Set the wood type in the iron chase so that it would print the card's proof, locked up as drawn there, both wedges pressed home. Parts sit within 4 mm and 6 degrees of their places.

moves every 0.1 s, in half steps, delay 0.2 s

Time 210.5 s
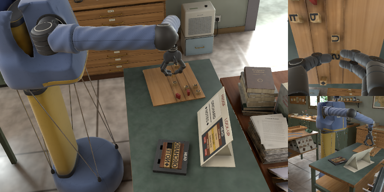C540 R523804661500600501400500501018t500478659i515519660m485519660e507678562

R486500387500578502500e468518386
R484500381500582502500e462522386
R486496383500584502500e456516386
R484498383500584502500e449514387
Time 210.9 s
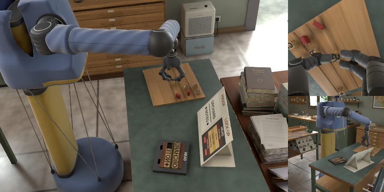C540 R521803636500600501417500555018t500478659i515519660m485519660e501678540

R484500383498582500500
R486496381498584500500e443486403
R486498381500584502500e439478407
R484498383500582502500e433494405
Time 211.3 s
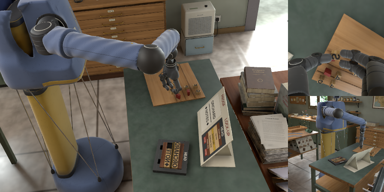C540 R518804614501600501457500590018t500478659i515519660m485519660e489678517

R484498381500584500500e425512402
R484498383498584500500e423516406
R486498381498584502500e422512414
R486498383500582502500e416510416
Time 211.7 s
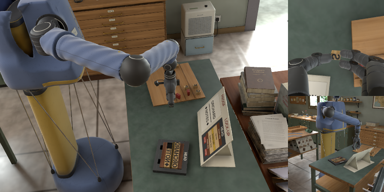C540 R516804585501600501525499597018t500478659i515519660m485519660e474679496

R484498383500582500500e410512417
R484498383498582500500e411514428
R486496381498584500500e413512434
R486498381498584500500e411514438
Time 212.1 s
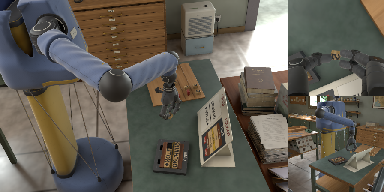C540 R513804563500600501571499570018t500478659i515519660m485519660e456680479

R486494383498582500500e415508446
R484504387498580500500e416516450
R487504397500572500500e426514460
R488516419500558500500e443516471
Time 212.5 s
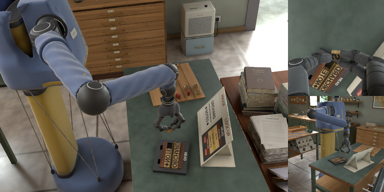C540 R511804537500600500599500516018t500478659i515519660m485519660e437683466

R493522446498540500500e469514484
R497516472498522498500
R498508492498508498500
R496504500
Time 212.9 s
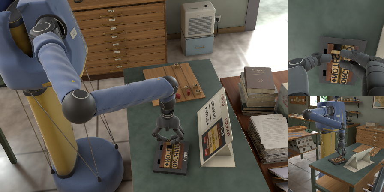C540 R510808524500600500599500484018t500478659i515519660m485519660e429685462

hold
hold
R498502502
R498508502
R498508500
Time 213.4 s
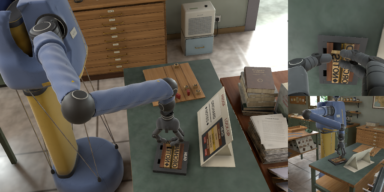C540 R510809523501600500599499484018t500478659i515519660m485519660e429685462

R500506500
R502502500
R504500500
R504498500
